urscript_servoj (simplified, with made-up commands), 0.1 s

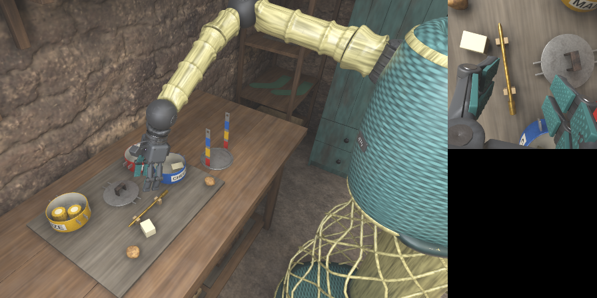R joints 100 32 62 101 83 50 35, 796 -35 133, 26 20 -95, 60 -80 -1, 67. Torso joints 752. Base. Camera 534 633 824, 2 -77 -63, -100 -6 4
servoj([1.7469, 0.5543, 1.0802, 1.7606, 1.4520, 0.8715, 0.6107])
rq_move(102)
set_torso([0.752])
set_base([0.000, 0.000, 0.0000])

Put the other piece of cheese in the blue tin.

servoj([1.7236, 0.5119, 1.0849, 1.8112, 1.2956, 0.8203, 0.7869])
set_torso([0.753])
set_base([0.000, 0.000, 0.0003])
